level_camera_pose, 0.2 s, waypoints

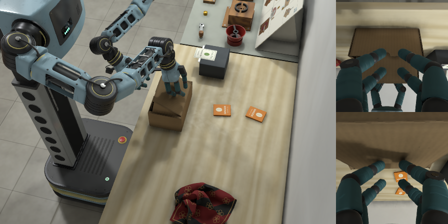R 1 1172 969, 27 96 -7, 26 -1 97, 21, tips 18 -19 131, 19 19 131, -19 19 131, -19 -19 131. L -144 1184 1019, 62 76 -17, 26 0 96, 18, tips 18 17 131, 19 -17 131, -19 -17 131, -19 17 131. Base. Camera 1311, -3 80 59, 100 4 0
R500793492527596493526499597021t500500500i500500500m500500500r500500500 L464796505562576483526500596018t500500500i500500500m500500500r500500500 B500500500

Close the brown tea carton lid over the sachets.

R497797493527596493526500597022t501499500i500501500r500500499 L464796505562576483526500597017
